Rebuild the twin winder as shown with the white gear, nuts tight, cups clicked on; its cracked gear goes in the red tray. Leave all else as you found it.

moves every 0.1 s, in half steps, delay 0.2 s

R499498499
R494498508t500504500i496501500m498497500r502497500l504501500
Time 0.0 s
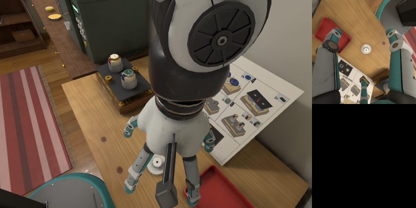C549 R510574281500600500455500589158t500410647i585472647m553573647r447573647l415472647e451429273

R487498525t500507500i493502500m496494500r504494500l507502500
R477496550500504500500t500510500i491503500m494492500r506492500l509503500
R467496572500510500500t500510500i491503500m494492500r506492500l509503500
R458496591501516499500t500508500i490503500m494492500r506492500l510503500
R453496603501522499500t500506500i490503500m494492500r506492500l510503500
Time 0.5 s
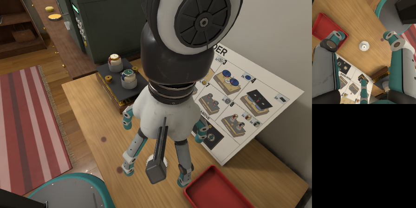C549 R505574291500600500458500591142t500421647i575475647m546564647r454564647l425475647e449428277

R451494608500530500500t500505500i490504500m494491500r506491500l510504500
R451494608501536501500t500506500i490504500m494491500r506491500l510504500
R451494608503540500500t500507500i490504500m494491500r506491500l510504500
R453494606503542500500t500508500i489503500m493491500r507491500l511503500
R453494606501546501500t500508500i489503500m493491500r507491500l511503500
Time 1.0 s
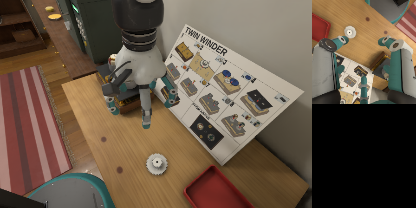C549 R493573320501600499486501599114t500431647i560481647m537551647r463551647l440481647e442427291

R454494608501548501500t500508500i489503500m493491500r507491500l511503500
R451494608503548500500t500508500i489504500m493491500r507491500l511504500
R451494608503546500500t500508500i489504500m493491500r507491500l511504500
R453494606501544501500t500509500i495502500m497495500r503495500l505502500
R454494608501540501500t500510500i495502500m497495500r503495500l505502500
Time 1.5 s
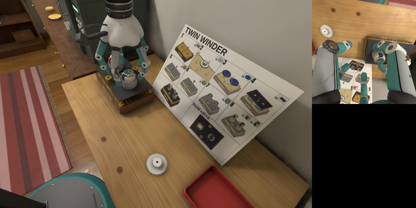C549 R478572353501600499533500595080t500446647i542486647m526536647r474536647l458486647e436429304

R453496606503536500500t500511500i496501500l504501500
R453496606503532500500t500502499i497501499m498498499r502498499l503501499
R456500601501524501500t500514495i479507492m487482492r513482492l521507492
R458506591501516501500t500503500i499500500m499499500r501499500l501500500
R469516568503510500500t500503501
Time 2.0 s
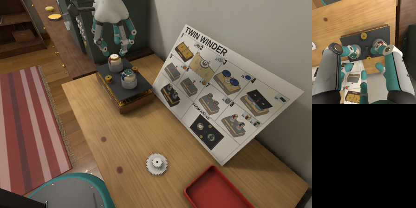C549 R466572382500600499558501581051t500461645i529491644m518525644r482525644l471491644e430436318

R482524537t500498502m506508503r494508503
R492520512
hold
R499498499
R499498499500500500500i501500500l499500500
